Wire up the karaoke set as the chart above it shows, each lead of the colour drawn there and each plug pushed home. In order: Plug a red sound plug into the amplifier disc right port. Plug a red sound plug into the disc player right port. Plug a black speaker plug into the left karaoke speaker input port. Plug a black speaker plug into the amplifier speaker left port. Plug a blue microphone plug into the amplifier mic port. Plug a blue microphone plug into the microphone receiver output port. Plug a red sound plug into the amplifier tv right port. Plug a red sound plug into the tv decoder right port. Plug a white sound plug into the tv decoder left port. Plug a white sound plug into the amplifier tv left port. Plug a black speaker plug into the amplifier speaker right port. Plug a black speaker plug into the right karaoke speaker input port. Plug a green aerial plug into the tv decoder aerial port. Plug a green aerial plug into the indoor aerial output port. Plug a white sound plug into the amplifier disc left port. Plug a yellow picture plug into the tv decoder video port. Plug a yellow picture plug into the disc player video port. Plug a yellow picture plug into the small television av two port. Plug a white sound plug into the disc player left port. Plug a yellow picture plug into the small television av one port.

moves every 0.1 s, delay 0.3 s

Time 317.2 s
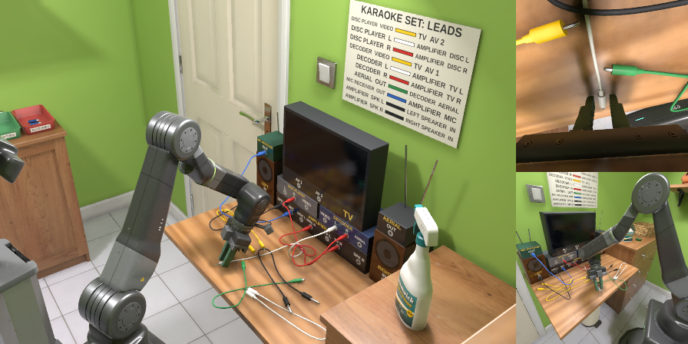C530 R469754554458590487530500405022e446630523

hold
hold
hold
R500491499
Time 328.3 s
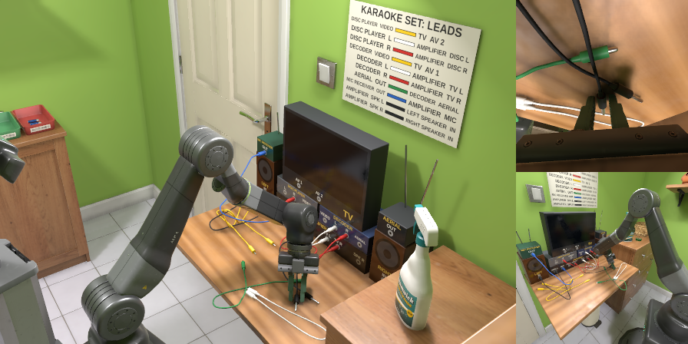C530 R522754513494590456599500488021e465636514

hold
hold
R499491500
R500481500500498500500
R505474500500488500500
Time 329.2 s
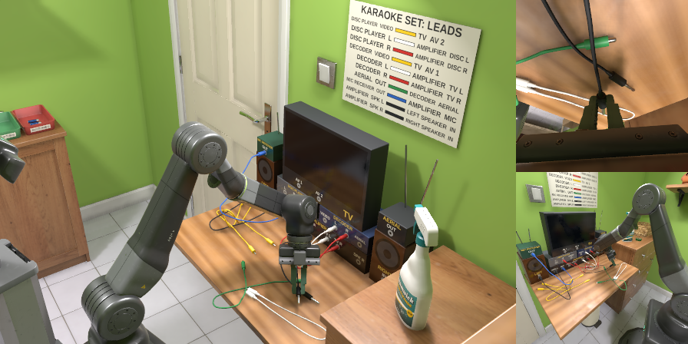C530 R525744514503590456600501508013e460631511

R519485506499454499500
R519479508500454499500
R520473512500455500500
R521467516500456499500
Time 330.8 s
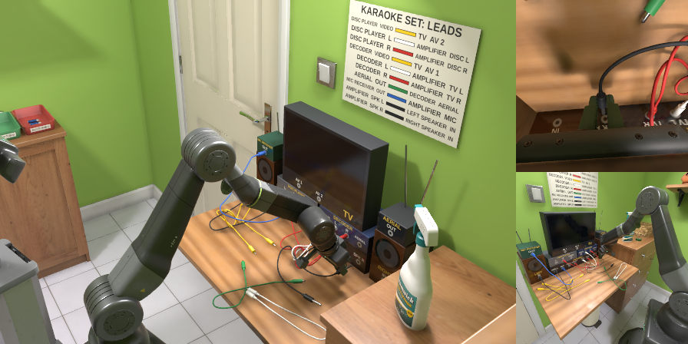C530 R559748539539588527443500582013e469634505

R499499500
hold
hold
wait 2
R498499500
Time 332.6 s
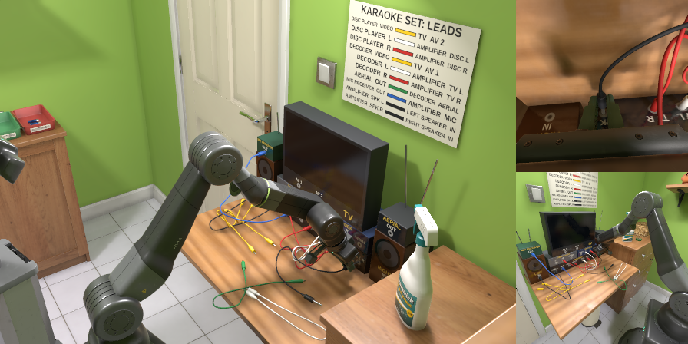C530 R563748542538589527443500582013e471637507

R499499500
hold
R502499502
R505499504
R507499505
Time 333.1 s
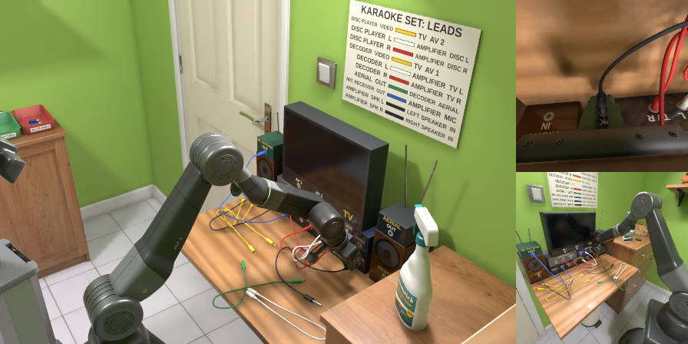C530 R564748543538589527443500582013e472637507

R508499506
R509499506
R510499507
R513499509
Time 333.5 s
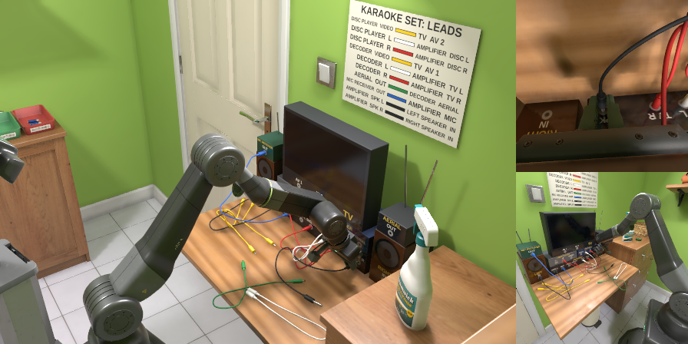C530 R566748544537589526443500582013e473639508

R514499510
R509498507
hold
R505498504
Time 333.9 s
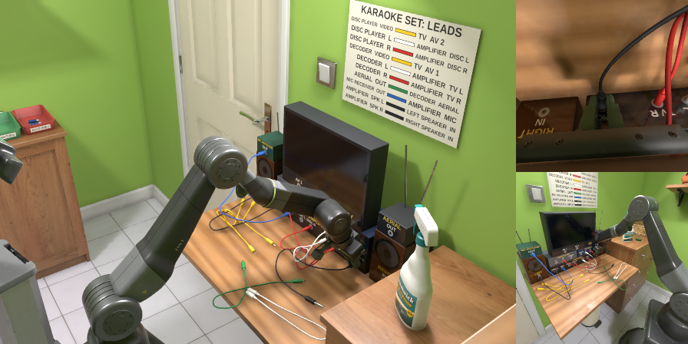C530 R568748546537589526443500582013e475641509

R502498502
R501498501
hold
hold
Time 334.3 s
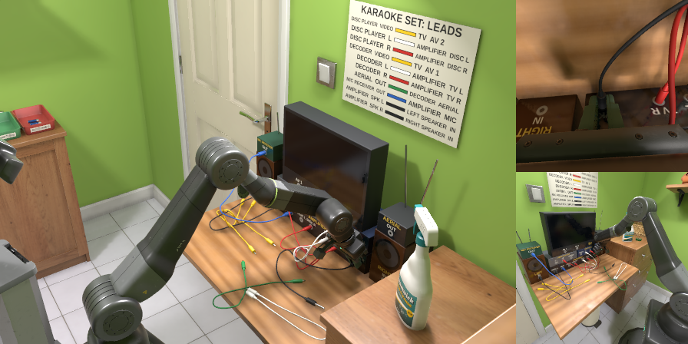C530 R569748546536590526443500582013e475641510

R499499500500500500500
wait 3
R499499500500500500510
hold
hold
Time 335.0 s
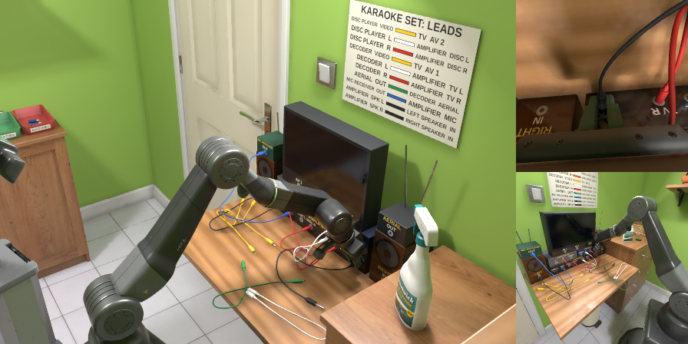C530 R569748546537589526443500582013e475641509

hold
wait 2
R497492498501500499500
R493485495
R485478490500503499500
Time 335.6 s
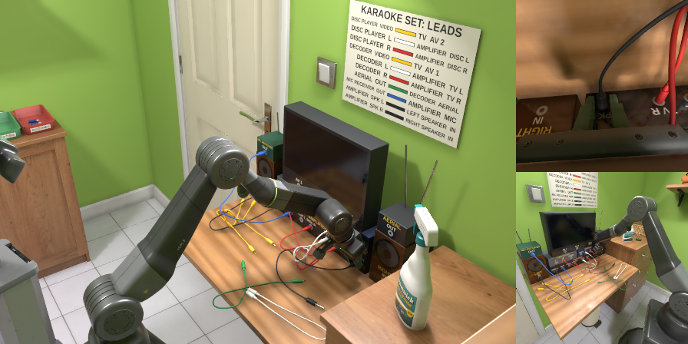C530 R569748546537589526443500582023e475641509

R478475484500508500500
R469475477500516500500
R461478470499525500500
R457482466499532501500
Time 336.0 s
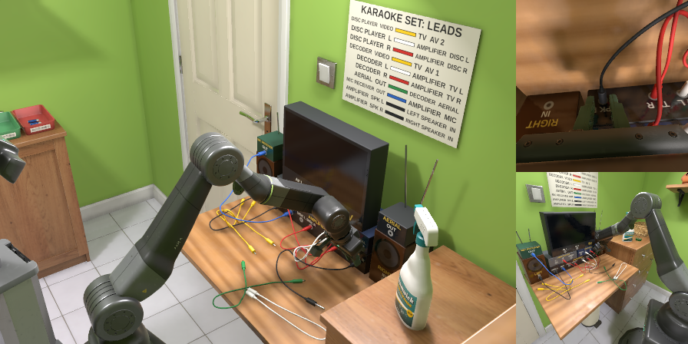C530 R566743543538589526444500583023e470636507

R457486465500536501500
R460496468500538501500
R464506471499539501500
R471515476499538501500
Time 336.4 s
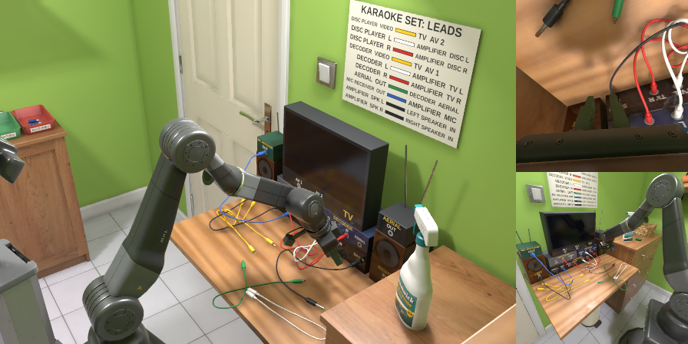C530 R550733531544589511477500597023e455625501

R478520480500536501500
R484518486500528501500
R489511492500518500500
R494505496500508500500
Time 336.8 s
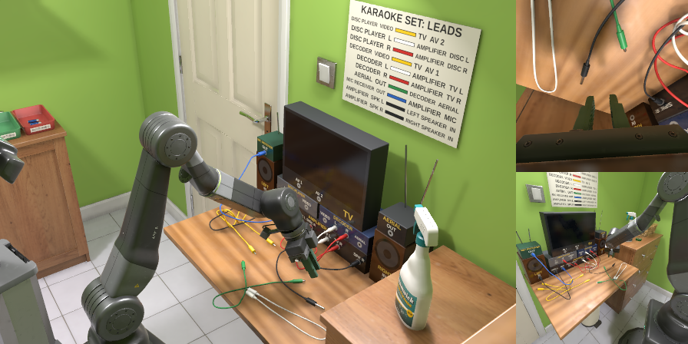C530 R534735518542590485534500594023e447621500

R498501498500502500500
hold
hold
R502507498500501500500
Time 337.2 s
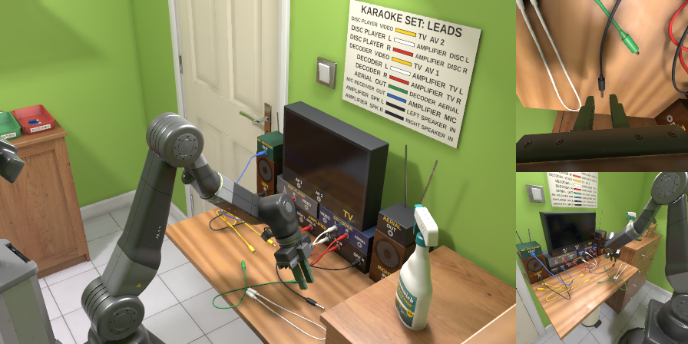C530 R530740514535590474560500580023e450623503

R505516496500502500500
R507523495500503500500
R506524495
R503520497500501500500
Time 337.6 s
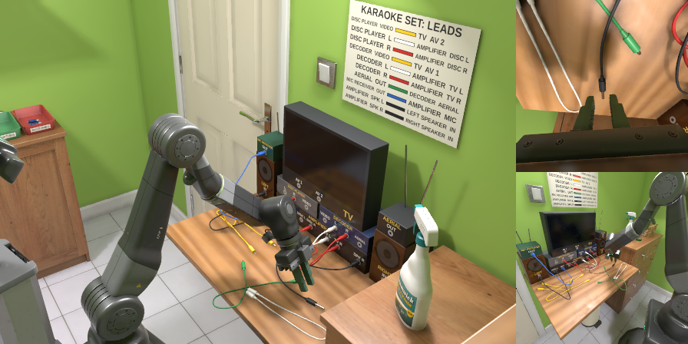C530 R531744513534590473562500579023e453625504

R500514498
R499507499
hold
R499499500
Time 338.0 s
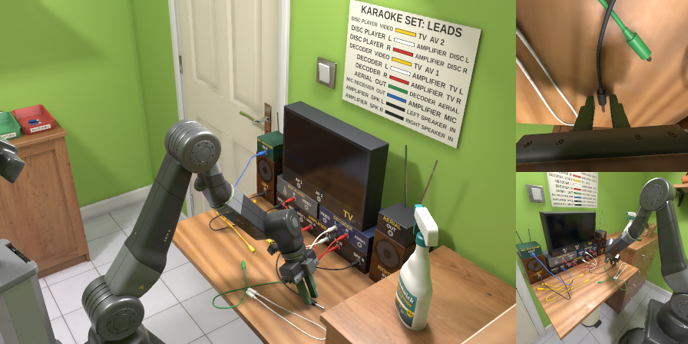C530 R533752512533590472564501577023e459629507

R499499500500500500477
hold
hold
hold
hold
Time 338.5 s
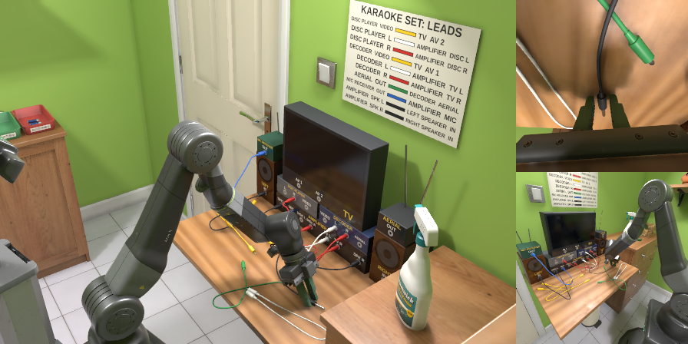C530 R533754512533590472564501577023e460630507

hold
R500491500
R501480500500499500500
R505467498499492500500
R511458497498483501500
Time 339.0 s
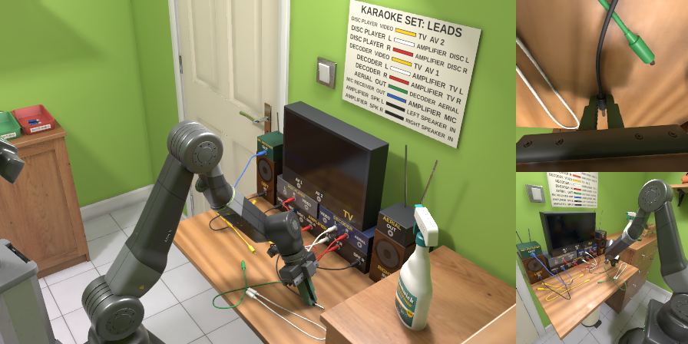C530 R533754512533590472564501577012e460630507

R523458497496471502500
R535465498494462503500
R547482501493459502500
R554499505493458501500
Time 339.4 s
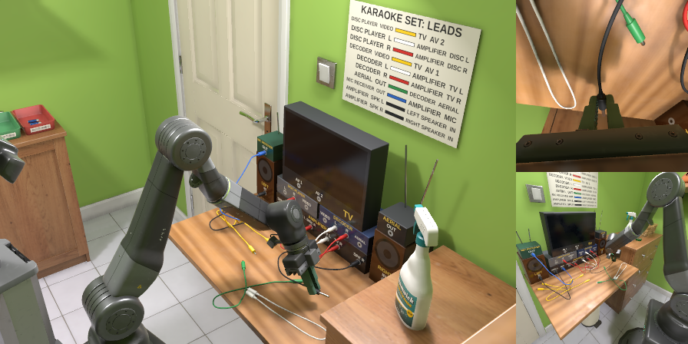C530 R536741511536590475553502585012e453624502

R546517506493458499500
R534529505494458498500
R526532508495466498500
R523530511496476498500
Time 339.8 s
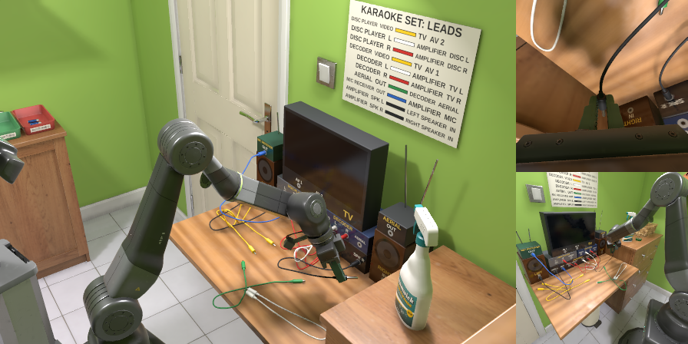C530 R555732512543590491494512599012e458626498

R518521512498486498500
R514509510
R508501507
hold
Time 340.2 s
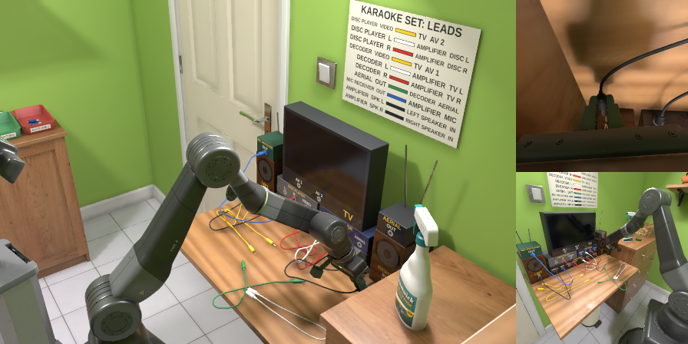C530 R570747516545589508445521581012e474637500

hold
hold
hold
hold
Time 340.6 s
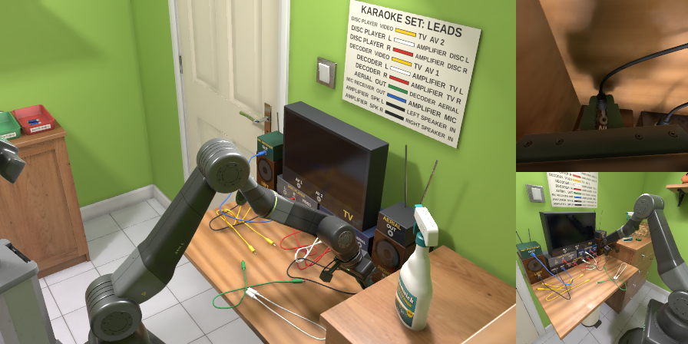C530 R574748519546588509444521580012e476638501

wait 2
R502498502
R505497504
R506498504
R504499504
R504499504
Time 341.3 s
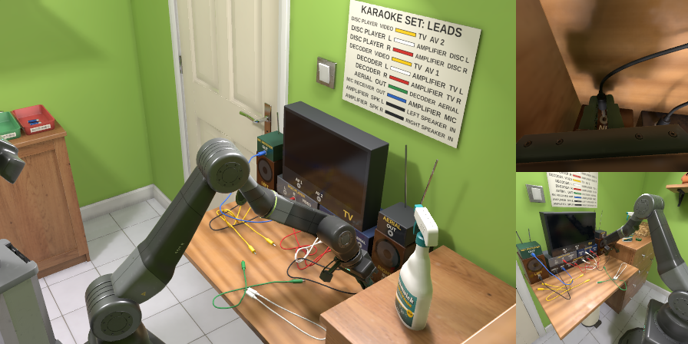C530 R574748519546588509444521580012e476638501

R504499503
hold
R500498501
R499498500
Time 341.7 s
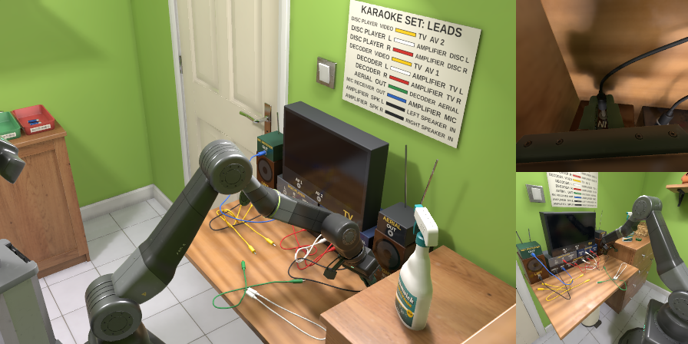C530 R577748521546588509444521580012e477640502

hold
R500498500
R502498502500500500500
R505498504
R507499505
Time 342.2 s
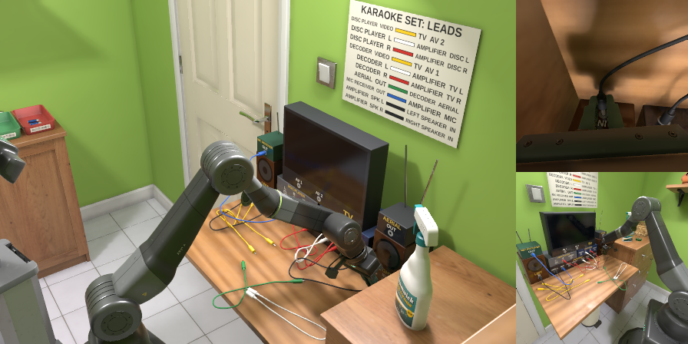C530 R578748521546588509444521580012e478641502

R509499507
R510499507
R509498507
R511498508
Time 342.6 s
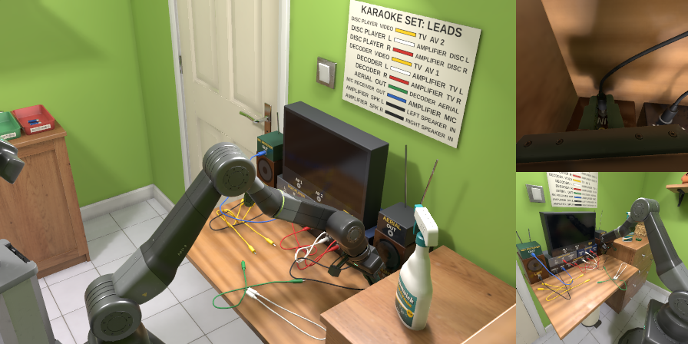C530 R580748523545589509444520580012e479642503

R511498508
hold
hold
R503498503
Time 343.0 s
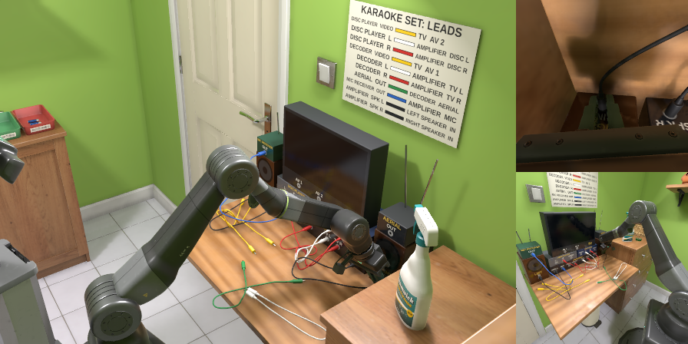C530 R583748525544589508444520580012e481644505

R501498501
R500498500
hold
hold
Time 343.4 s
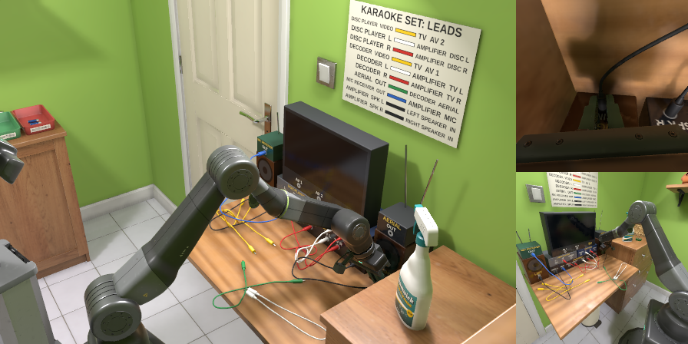C530 R583748525545589508444520580012e481644505

R499499500500500500500
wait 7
R499499500500500500510
hold
hold
hold
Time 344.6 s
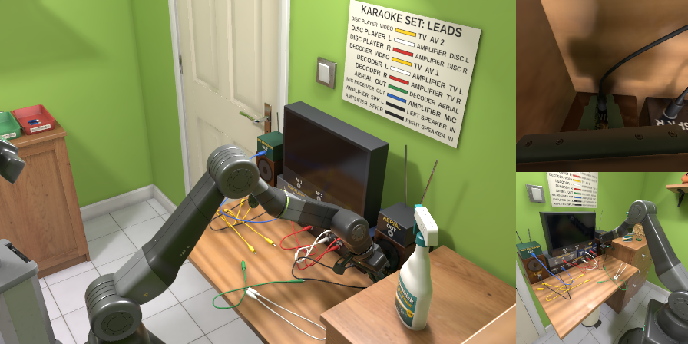C530 R583748525545589509444520580012e481644504

hold
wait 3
R495491497500500499500
R490483495
R481475494501501499500
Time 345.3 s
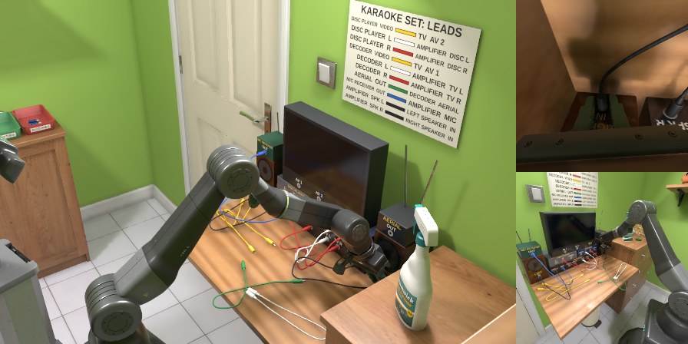C530 R583748525545589509444520580022e481644504

R470472496502504500500
R457473502503508502500
R448478508504510503500
R443484511505512503500
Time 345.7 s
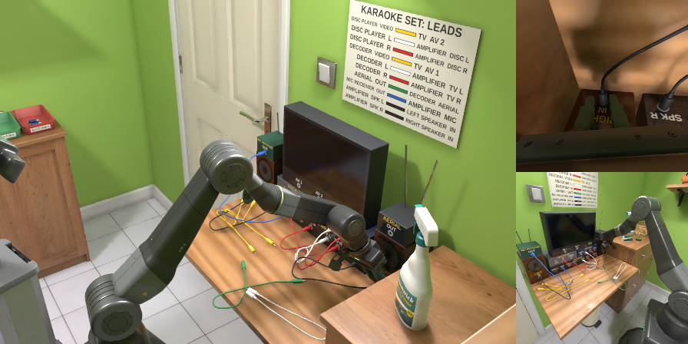C530 R578742523546589509445520581022e476639502

R441491512506513503500
R441501512506513502500
R441510511506512502500
R445516511506511502500
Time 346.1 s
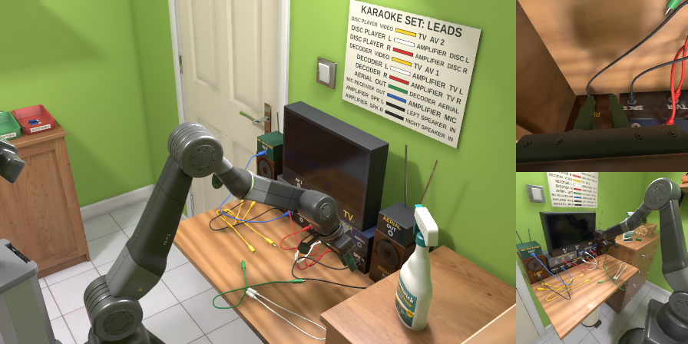C530 R557732526544589508457513589022e459626500

R452518509505511501500
R465515507504508501500
R478509504503505501500
R489505501
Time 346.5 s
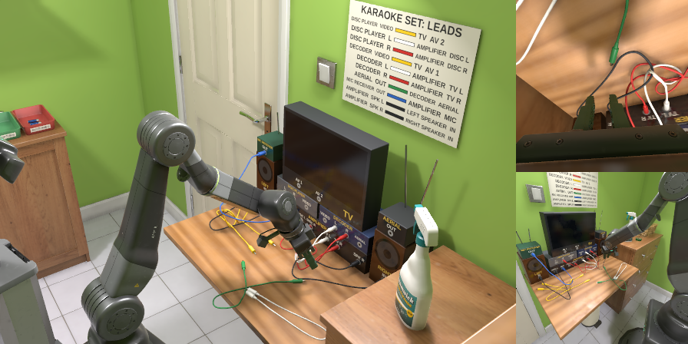C530 R532736531543590508474504596022e445620499

hold
hold
hold
hold
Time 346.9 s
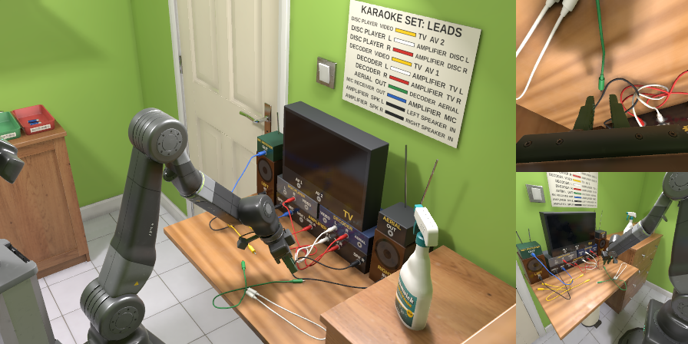C530 R521740533543590508483500598022e442619501

R502507500500503500497
R506516500500506500500
R508522500500508500500
R507524499500507500500
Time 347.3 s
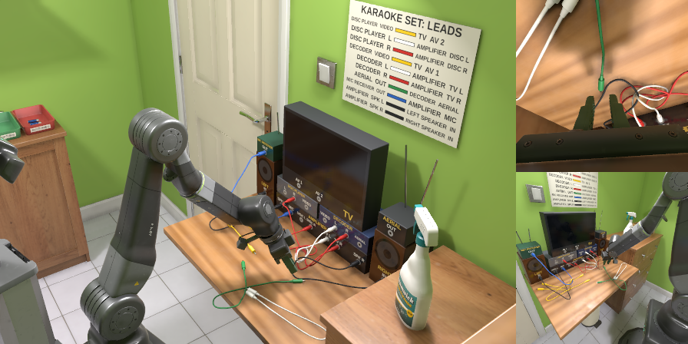C530 R521741533543590508483500598022e442619501

R504520499500504500500
R501514499
R499506500
hold
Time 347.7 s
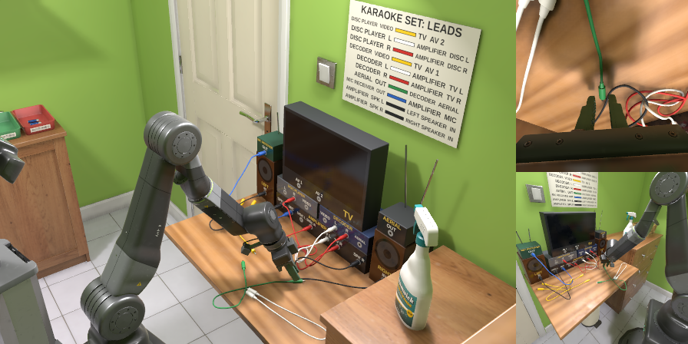C530 R524750533543590503493500600019e450624506

R499499499
R499499499500500500481
hold
hold
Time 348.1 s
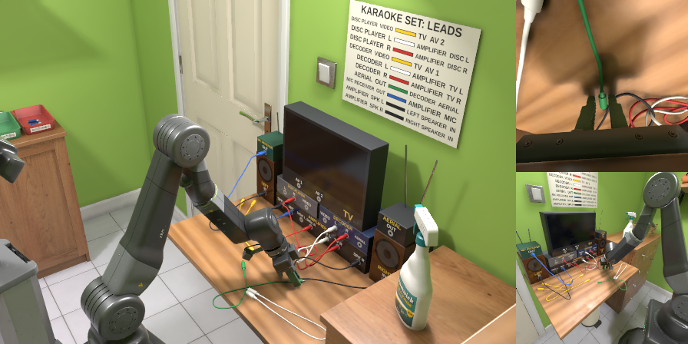C530 R524754533543590502494500600019e453626508

hold
hold
hold
hold
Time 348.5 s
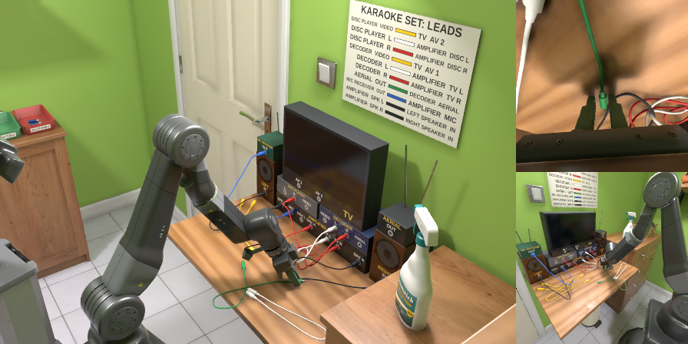C530 R524754533543590502494500600011e453626508

hold
R499491500
R500481500
R503467500500495500500
R507457501500489500500
R514452502500483501500
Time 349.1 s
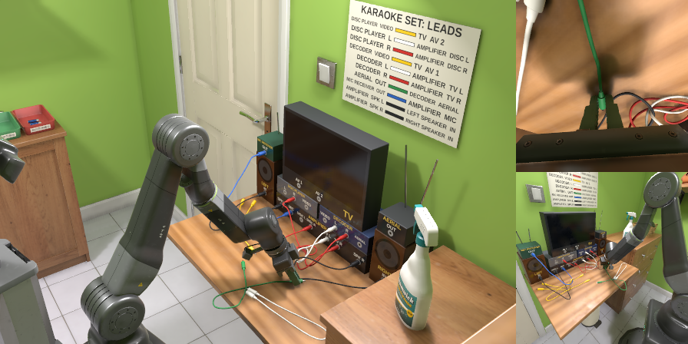C530 R524752533543590502494500600011e452625507

R521452504499479502500
R531456505499480501500
R540463506499483501500
R545488506499484501500
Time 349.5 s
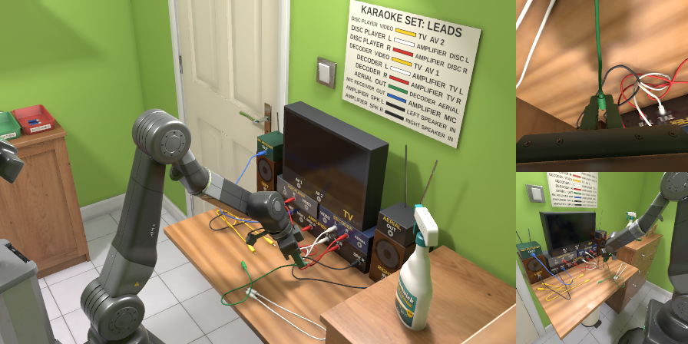C530 R528735533542590509478500598011e443619499

R546516507500485501500
R541527509500489500500
R533525511500494499500
R523515511
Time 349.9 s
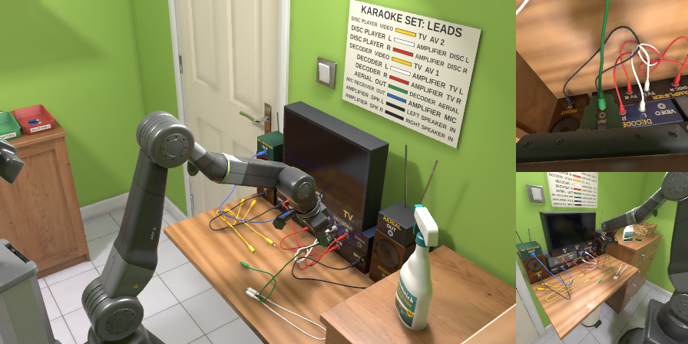C530 R545721536536591519452500588011e449621497

R515506510
R508500506
hold
hold
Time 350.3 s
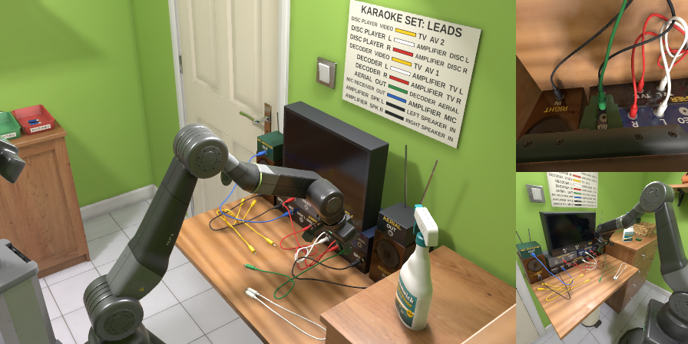C530 R560732541533592523443500582011e464631504

R498499500500499500500
hold
R501499501
R504498503
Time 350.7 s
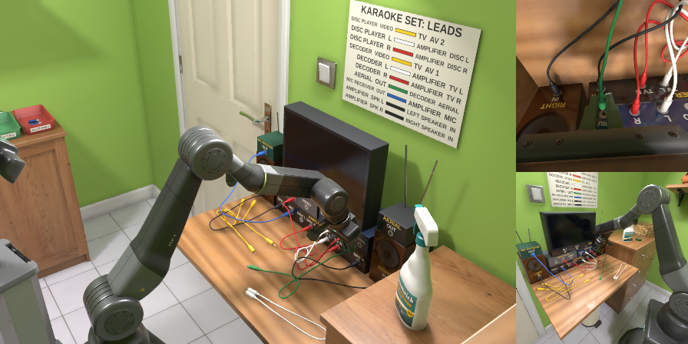C530 R563732542533591523443500582011e466632505

R505499504
R504499504500500499500
R504499503
R503498503
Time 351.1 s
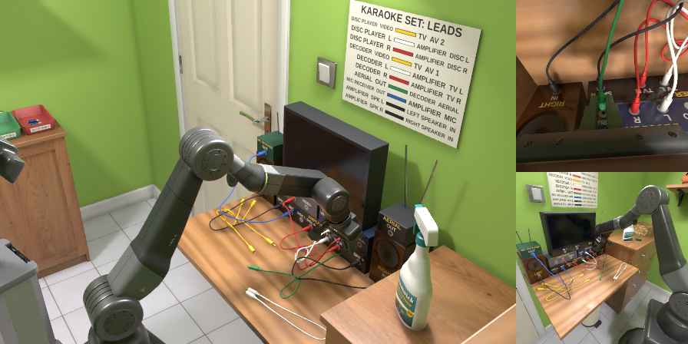C530 R564732543533591523442500582011e467633505

hold
hold
hold
R503499503
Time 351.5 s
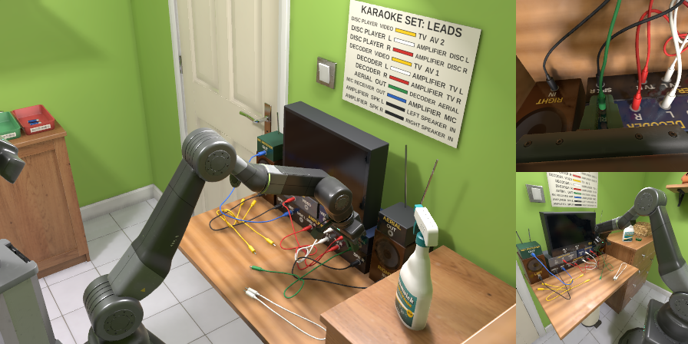C530 R566732545533591523442500582011e468634506

R506499505
R508499506
R509499507
R508499506
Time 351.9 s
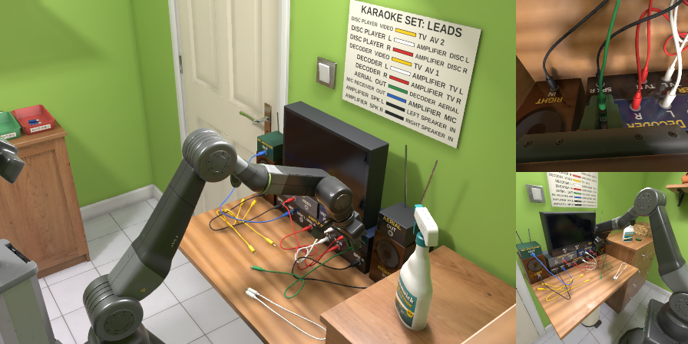C530 R566732545533592523443500582011e468635506

R505499504
R503499502
R500499501
R499498500
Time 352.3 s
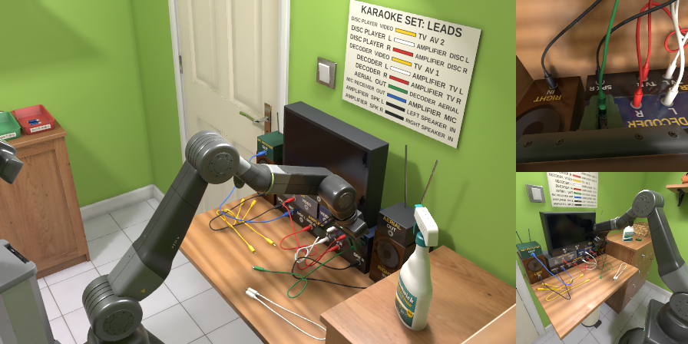C530 R567732546532592522443500582011e470636507

R499498501501500499500
hold
R500498501
R499499500500500500500
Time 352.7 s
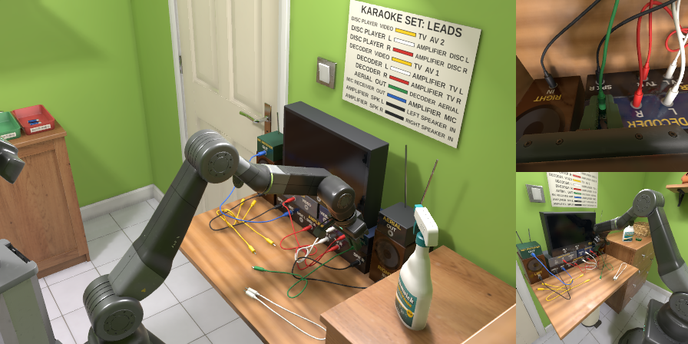C530 R567732546533591523443500582011e469635507

hold
hold
hold
R499499500500500500510
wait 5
